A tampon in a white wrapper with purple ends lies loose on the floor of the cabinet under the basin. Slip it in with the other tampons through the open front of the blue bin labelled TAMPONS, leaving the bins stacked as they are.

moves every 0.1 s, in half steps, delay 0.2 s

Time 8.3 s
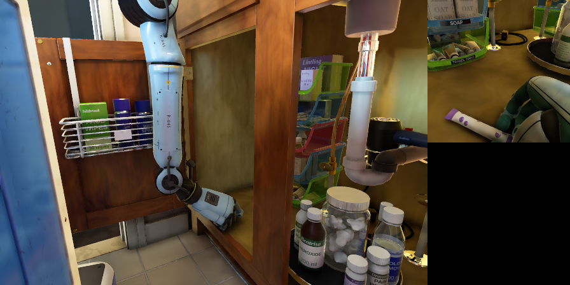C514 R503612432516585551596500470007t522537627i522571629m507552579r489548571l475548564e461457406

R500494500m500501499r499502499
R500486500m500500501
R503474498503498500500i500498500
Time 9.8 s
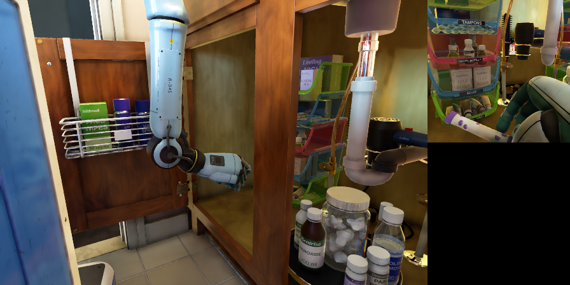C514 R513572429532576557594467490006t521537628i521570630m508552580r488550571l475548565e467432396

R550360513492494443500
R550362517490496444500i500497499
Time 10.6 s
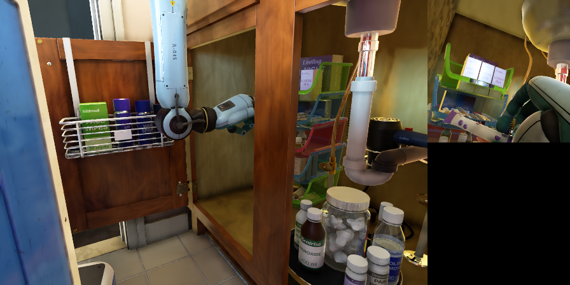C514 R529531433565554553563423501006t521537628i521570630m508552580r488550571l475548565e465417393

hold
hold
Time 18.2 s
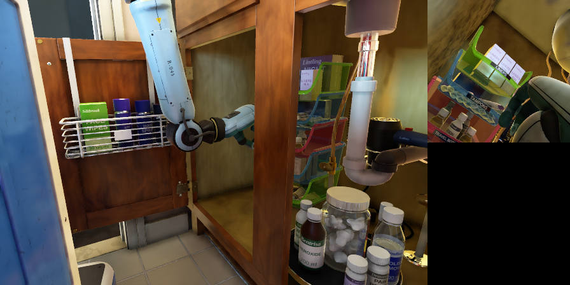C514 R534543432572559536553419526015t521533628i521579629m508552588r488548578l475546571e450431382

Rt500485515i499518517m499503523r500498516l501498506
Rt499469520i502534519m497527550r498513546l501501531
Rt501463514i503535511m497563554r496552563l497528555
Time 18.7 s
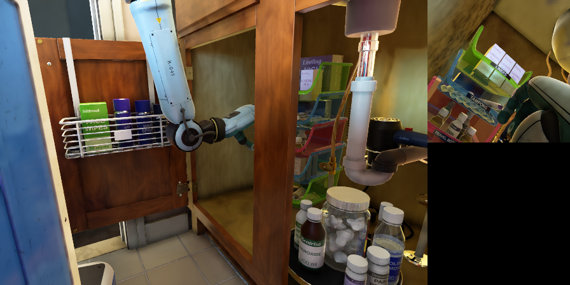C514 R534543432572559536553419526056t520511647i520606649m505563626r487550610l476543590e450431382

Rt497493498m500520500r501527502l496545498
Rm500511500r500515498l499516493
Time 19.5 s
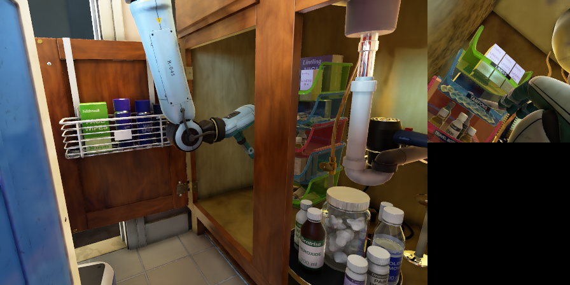C514 R534543432572559536553419526114t518488647i525624648m505624649r485625645l467622623e450431382

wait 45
R503500500
R509500506
R518500511
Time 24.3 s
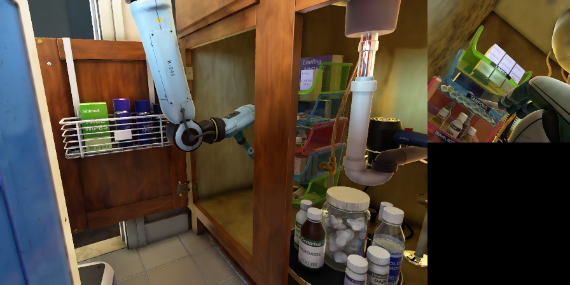C514 R534543432572559536553419526114t518488647i525624648m505624649r485625645l467622623e450431382

R529500518
R537500525
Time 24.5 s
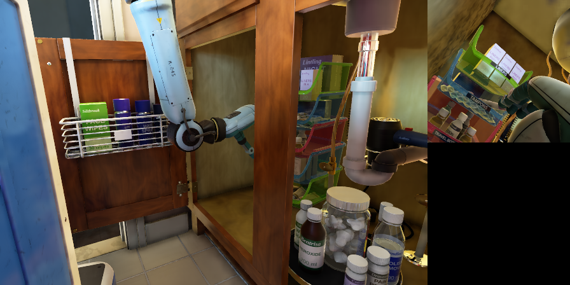C514 R535543432572559536553419526114t518488647i525624648m505624649r485625645l467622623e450431382

R539502528
R539502531
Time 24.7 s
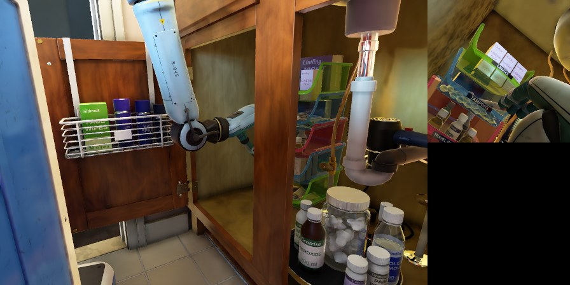C514 R538543434572559536553419526114t518488647i525624648m505624649r485625645l467622623e451432382

R537502535
R535500536
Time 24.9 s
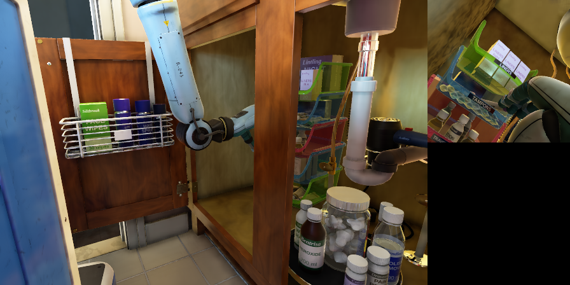C514 R541543437572559536553419526114t518488647i525624648m505624649r485625645l467622623e452433383

R530500540
R526500541
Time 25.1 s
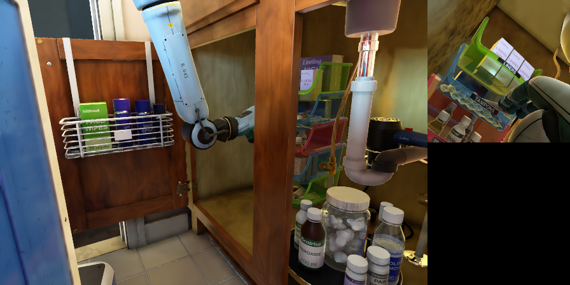C514 R544544440572559536553419526114t518488647i525624648m505624649r485625645l467622623e453434385

R519502538
R515502534
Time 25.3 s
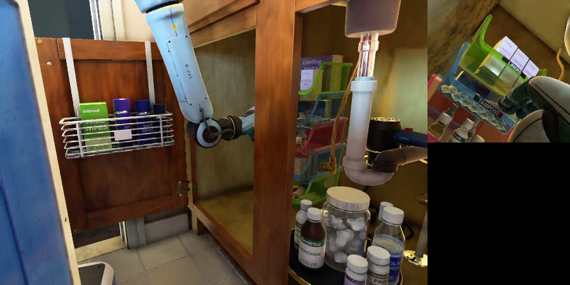C514 R546544443572559536553419526114t518488647i525624648m505624649r485625645l467622623e453436386

hold
R506500511
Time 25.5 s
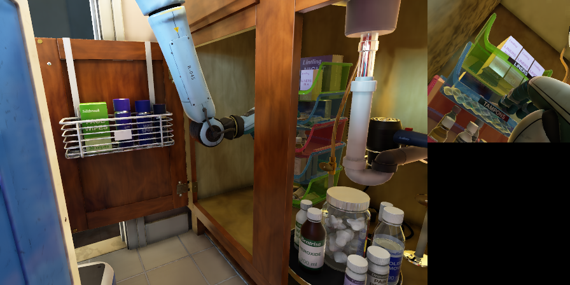C514 R548544446572559536553419527114t518488647i525624648m505624649r485625645l467622623e453437387

hold
hold
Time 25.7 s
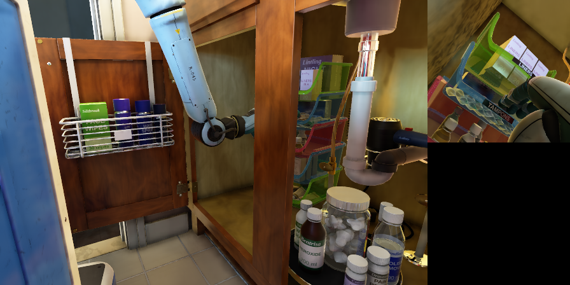C514 R548544447572559536553419526114t518488647i525624648m505624649r485625645l467622623e453437388

hold
hold
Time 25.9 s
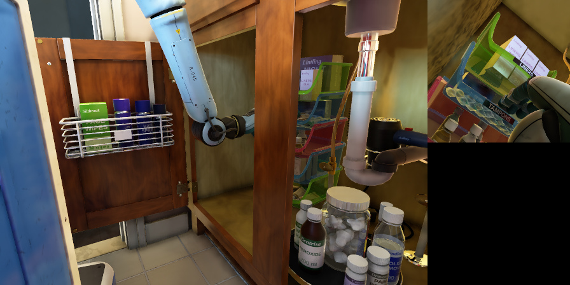C514 R548544447572559536553419526114t518488647i525624648m505624649r485625645l467622623e454437388

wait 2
R490488490e490490490
R477478480503498500500
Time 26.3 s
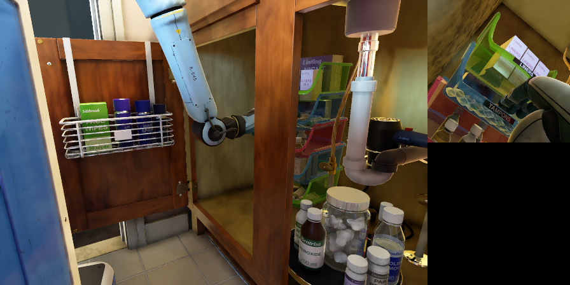C514 R548544447572559536553419526114t518488647i525624648m505624649r485625645l467622623e454437388

R455470464506494505500
R436470448509492508500
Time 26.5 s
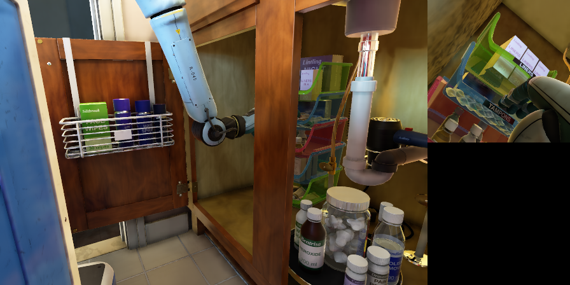C514 R548543447572559536553419526114t518488647i525624648m505624649r485625645l467622623e452436387

R417464437514492512500
R405456431515492514500
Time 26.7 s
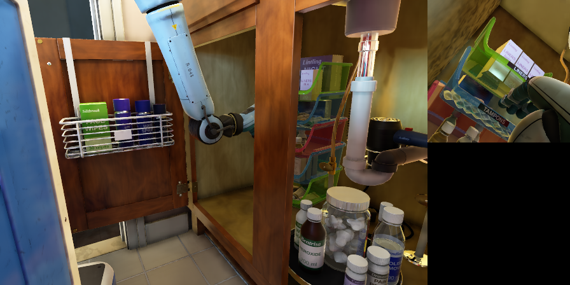C514 R544541444571559538553419526114t518488647i525624648m505624649r485625645l467622623e451432385

R399446433516494515500
R397440437516496515500
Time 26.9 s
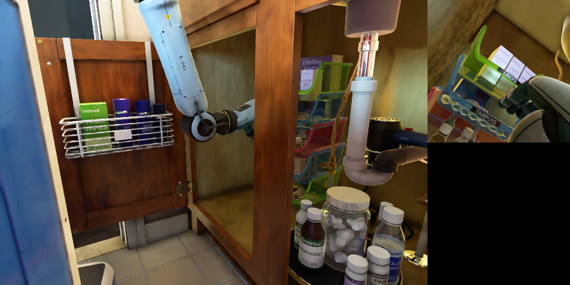C514 R537538439568560542555420524114t518488647i525624648m505624649r485625645l467622623e449426381

R402438444515496514500
R410440451512498513500e466418475
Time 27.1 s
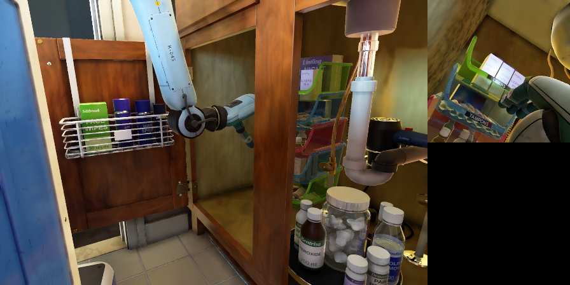C514 R529534433565561546558421521114t518488647i525624648m505624649r485625645l467622623e446419378

R425450461510498510500e482428486
R443460471509498508500e490444493
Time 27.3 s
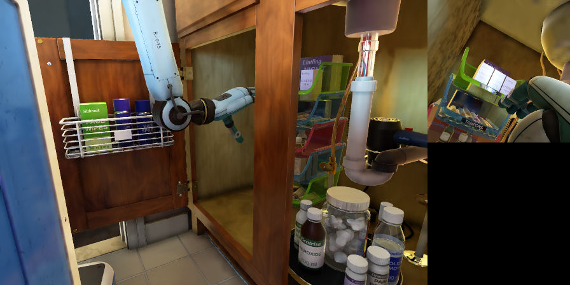C514 R521529429562561549561423519114t518488647i525624648m505624649r485625645l467622623e442412376

R465474484
hold
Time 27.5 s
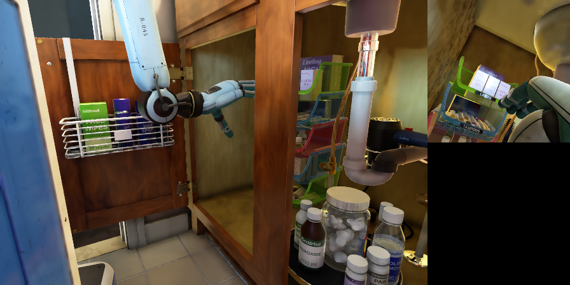C514 R515525426561561551563424517114t518488647i525624648m505624649r485625645l467622623e441407375

R493496498501500502500
hold
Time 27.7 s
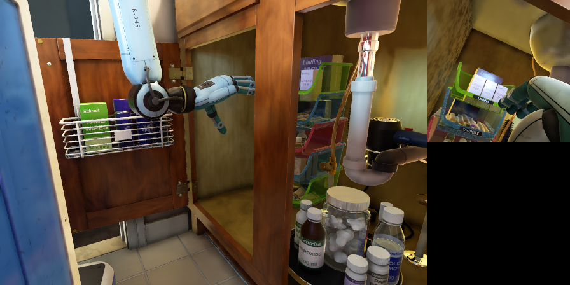C514 R512523425559561552564425516114t518488647i525624648m505624649r485625645l467622623e441405375

R499500498
hold
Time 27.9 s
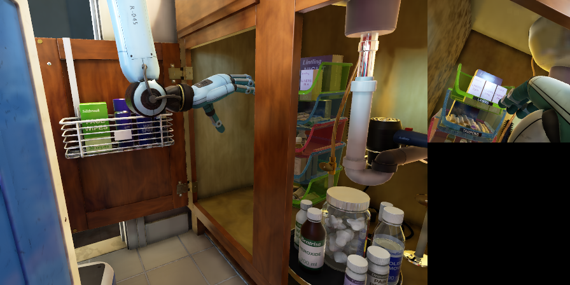C514 R512522424559561552564425515114t518488647i525624648m505624649r485625645l467622623e441405375

hold
hold
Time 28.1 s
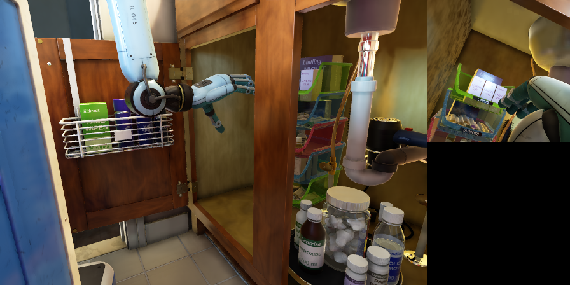C514 R512522424559562552564425515114t518488647i525624648m505624649r485625645l467622623e441405375

hold
hold
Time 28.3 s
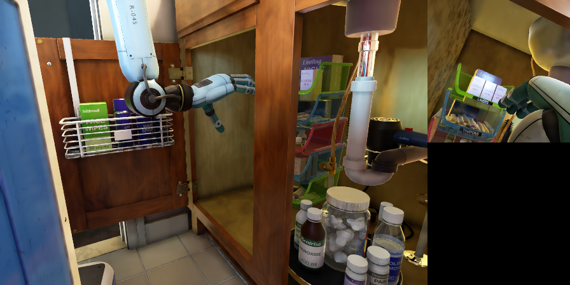C514 R512522424559562552564425515114t518488647i525624648m505624649r485625645l467622623e441405375

hold
hold
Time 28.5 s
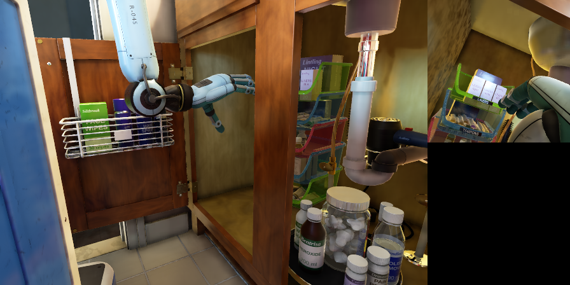C514 R512522424559562552564425515114t518488647i525624648m505624649r485625645l467622623e441405375

hold
